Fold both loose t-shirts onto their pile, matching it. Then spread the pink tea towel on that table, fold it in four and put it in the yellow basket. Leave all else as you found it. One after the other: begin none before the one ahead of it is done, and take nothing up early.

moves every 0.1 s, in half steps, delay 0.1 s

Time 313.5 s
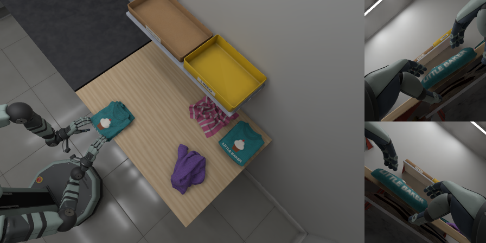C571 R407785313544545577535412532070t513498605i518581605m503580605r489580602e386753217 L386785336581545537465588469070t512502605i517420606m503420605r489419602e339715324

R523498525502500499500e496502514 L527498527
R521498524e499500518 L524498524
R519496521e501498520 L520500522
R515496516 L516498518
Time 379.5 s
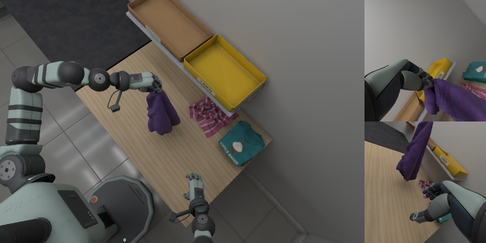C571 R517710250476596513523492597057t512504605i518574605m503575605r490575602e519677155 L487669331553584507418553479000t512468606i518457606m504459606r490461602e377664334

R504506515500520510500i500501500 L497486500501494494500
R504506515500520510500t500499500i500501500m500501500r500501500 L498486497501496494500
R504506515502518509500 L498486497502492493500
R502506516505518509500t500499500i500501500r500501500 L496488498503488495500
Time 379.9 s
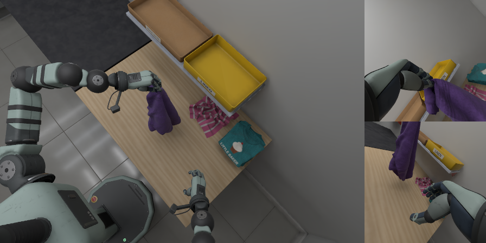C571 R518711255471594519539494592060t512503604i518575606m503576605r490576602e520677157 L487666331557582511422558474000t512468606i518457606m504459606r490461602e377663334

R502506516505520509500 L498490497503486498500
R504506515507520509500e502516506 L499490496502484499500
R502506516509518508500 L499490496502482499500
R501506514509518508500t500499500m500501500 L498488497503482498500e523490497
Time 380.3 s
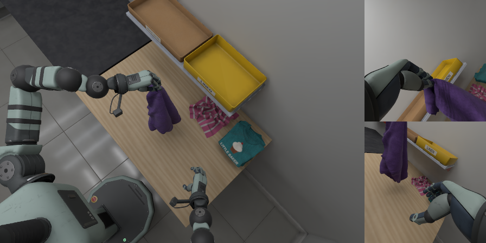C571 R519713258468591527551493586060t512503604i518576606m503576605r490576602e520680158 L487665331556581518426559467000t512468606i518457606m504459606r490461602e380660334

R500504516509518508500 L498488497502482496500
R500506516506520508500i500501500r500501500 L499490498500482497500
R499506518506520508500 L498490497502480499500
R499506518509518508500 L498490497503480498500
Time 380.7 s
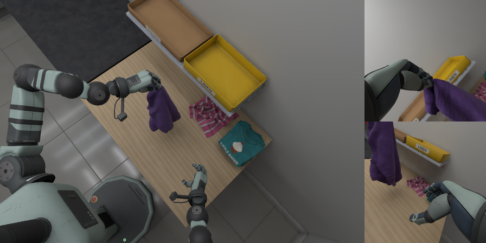C571 R520714262467587536563492577062t512502604i518577606m503577605r490577602e521682159 L487663332554580527432560458000t512468606i518457606m504459606r490461602e385656332

R498506517509518508500 L499490496503482498500
R497506518507520509500t500499500m500501500 L499490496502482499500e522462483
R496506521507520509500 L500490497502482499500e520452477
R498504520509518508500i500501500r500501500 L499490498503482498500e521454475
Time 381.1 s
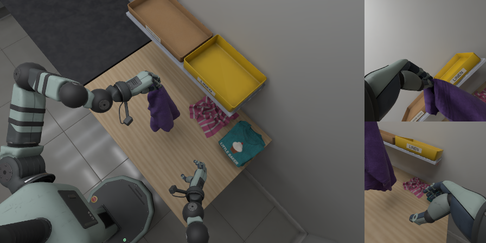C571 R520716267467582546574492567063t512502604i518577606m503577605r490577602e521684161 L487661332551578535440562450000t512468606i518457606m504459606r490461602e390648328

R496504521509518508500 L498492497503482498500e524456473
R495504519508520507500 L499492496500482497500e525458470
R495504519508520507500 L500494497500482497500e527458466
R495504522507518509500t500499500m500501500 L500494497503482498500e527458463
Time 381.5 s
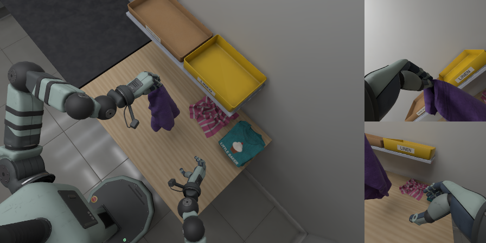C571 R519717272470578555583493555063t512501604i518577606m503577605r490578602e522686164 L488659332547577543448564443000t512468606i518457606m504459606r490461602e395639322

R495506522507518509500 L499494496503482498500e526452456
R493506521508518507500i500501500r500501500 L500496497502480499500t505465481
R492504522508520507500 L499496498502480499500
R492504522507520509500 L498496497502482499500
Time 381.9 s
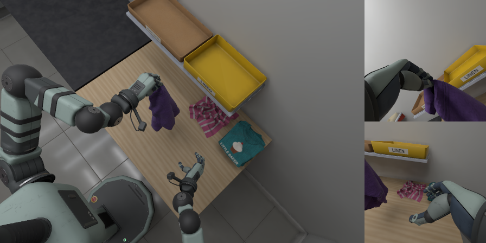C571 R519718278474572565591497540065t512501604i518578606m503578605r489579602e523688170 L488658332540575552459566437000t512468606i518457606m504458606r490461602e400628311

R493502521507518509500 L499496498502484499500
R492504519507514505500 L499496498502486499500e523470449
R492504516505512503500 L497498500502488499500
R495500509502508503500 L497498500502492499500
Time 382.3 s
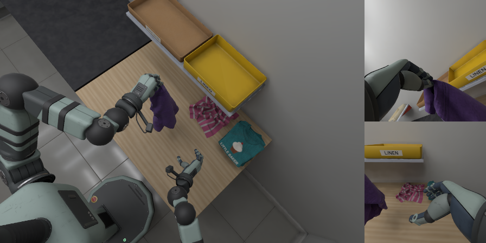C571 R518719282478567570595499531065t512501604i518578606m503578605r489579602e524689176 L488658332536574557466567434000t512468606i518457606m504458606r490461602e405621301

R497498505501504502500
L497498500500498500500
hold
L496498498
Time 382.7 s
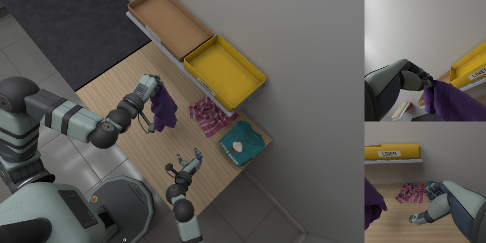C571 R518719282478567571596500530065t512501604i518578606m503578605r489579602e524689177 L488658332535574557467567433000t512468606i518457606m504458606r490461602e406621300

hold
hold
hold
L494498499
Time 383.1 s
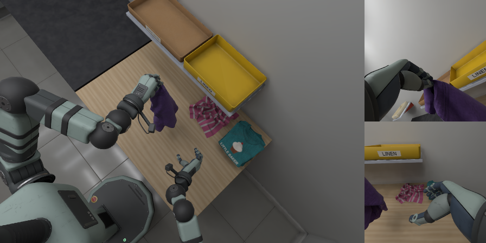C571 R518719282478567571595500530065t512501604i518578606m503578605r489579602e524689177 L488658332535574557467567433000t512468606i518457606m504458606r490461602e406621300

hold
hold
hold
hold
hold
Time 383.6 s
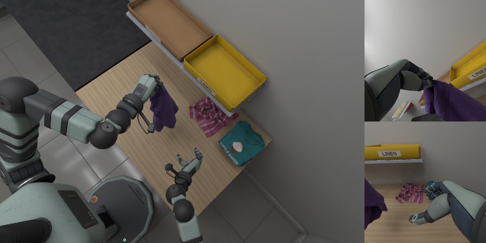C571 R518719282478567571595500530065t512501604i518578606m503578605r489579602e524689177 L488658332535574557467567433000t512468606i518457606m504458606r490461602e405621300

hold
hold
hold
R495504509503498500500t500499500i500501500m500501500r500501500
R492510519505494503500t500498500m500502500
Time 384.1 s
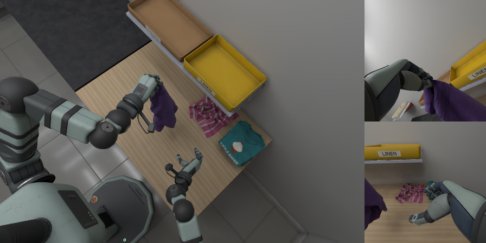C571 R518719283478567571595500530065t512501604i518578606m503578605r489579602e524690177 L488657332535574557467567433000t512468606i518457606m504458606r490461602e405621300

R489516532509490505500i500502500r500502500
R488520543512488506500
R489524550512486506500t500498500i500502500m500502500r500502500e494542515
R487526554515484506500
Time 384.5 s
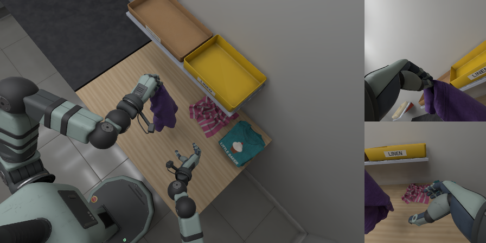C571 R516723291470561573593501537069t512499604i518580606m503580605r489581602e523697179 L488657332535574557467567433000t512468606i518457606m504458606r490461602e405621300

R486528557516482508500t500497500i500502500m500503500r500503500
R486528557516482508500t501499500m501501500r500502500
R485526552515484506500t501498500i500502500m501502500r500502500
R488522546512486506500
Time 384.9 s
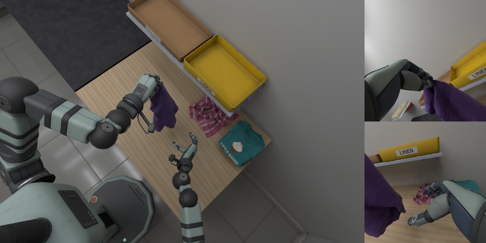C571 R513730304456549575586501551074t513496604i518583606m504583605r489583602e520704185 L488658332535574557467567433000t512468606i518457606m504458606r490461602e405621300

R490516536509490505500t500498500i500501500m500502500r500502500
R491512525508494504500
R493506511504496502500
hold
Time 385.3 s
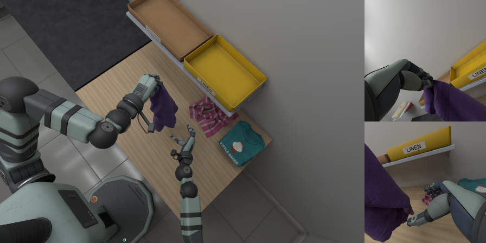C571 R511733310450544575583500556078t513494604i518584606m504584605r489585603e519707190 L488658332535574557467567433000t512468606i518457606m504458606r490461602e405621300

hold
hold
R489502509
R482508519e492514522
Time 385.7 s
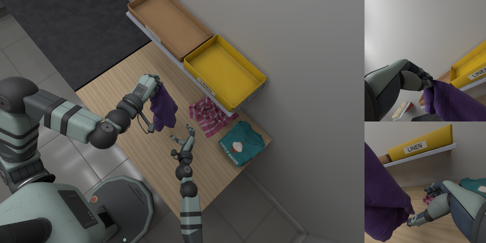C571 R511733311450544574583500556078t513494604i518584606m504584605r489585603e519707191 L488657332535574557467567433000t512468606i518457606m504458606r490461602e405621300

R479508522e490516526
R478508520
R478508520
R478508520
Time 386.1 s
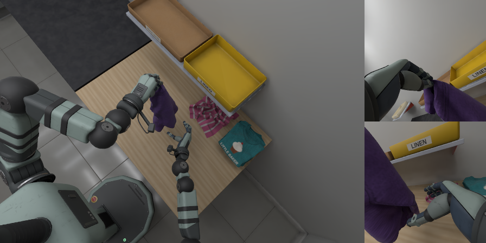C571 R507735316450544574583500556078t513494604i518584606m504584605r489585603e517710196 L488658332535574557467567433000t512468606i518457606m504458606r490461602e405621300

R479506522
R482506519
R487504510
hold
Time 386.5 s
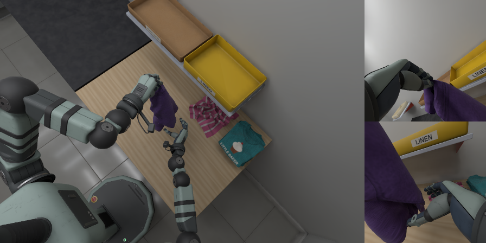C571 R503737320450544574583500556078t513494604i518584606m504584605r489585603e515711200 L488658332535574557467567433000t512468606i518457606m504458606r490461602e405621300

hold
hold
R497498500
hold
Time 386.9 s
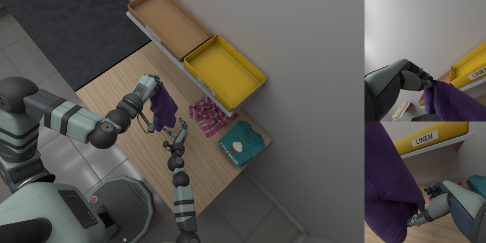C571 R503737320450544574583500556078t513494604i518584606m504584605r489585603e515711200 L488657332535574557467567433000t512468606i518457606m504458606r490461602e405621300

Rt500503500i500499500m500498500r500499500
Rt500504501m500499500r500497500
Rt500510502i499495501m500497500
Rt500501500i500499500m499500500r500499500
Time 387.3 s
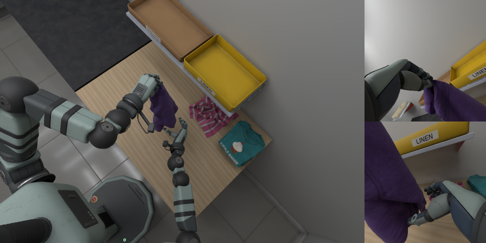C571 R503737320450544574583500556069t513500606i518581606m504582605r489583602e515711200 L488658332535574557467567433000t512468606i518457606m504458606r490461602e405621300

Rt500505500i500498500m500498500r500497500
Rt500496499i500502499r500499500
Rt500499499i500498499m500497500r500497500
Rt500507500i500496500m500497500
Rt500500499i500499500m500499500r500500499
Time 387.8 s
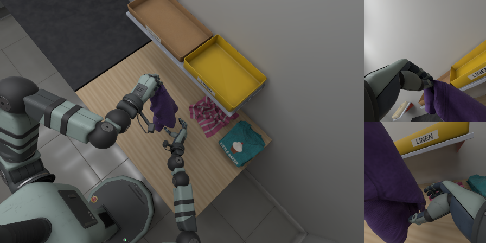C571 R503737320450544574583500556066t513501605i518579605m503580605r489580602e515711200 L488658332535574557467567433000t512468606i518457606m504458606r490461602e405621300

Rt500499500i500500501m500499500r500499500
Rt500499500i500498500m500498500r500499500
Rt500503500i500499500m500499500r500497500
Rt500511500i500495500m500498500
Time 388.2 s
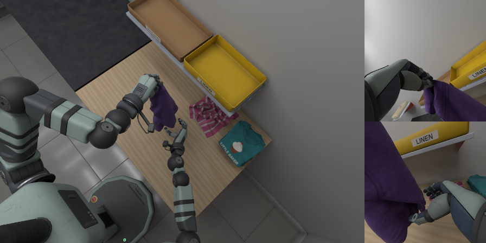C571 R503737320450544574583500556063t513502605i518577606m503578605r489579602e515711200 L488658332535574557467567433000t512468606i518457606m504458606r490461602e405621300

Rt500501500i500500499
Rt500503500i500498500m500498500r500497500
Rt500510499i500494500m500495500r500497500
Rt500501500i500497500m500497500r500497500
